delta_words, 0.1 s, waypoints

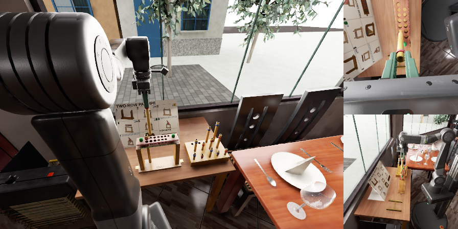R -114 316 521, 0 100 0, 17 0 -99, 14. Base. Camera 766, 0 59 81, 100 0 0

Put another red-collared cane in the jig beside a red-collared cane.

R down 7 away 1 tipaway 0 close 5 B500499500
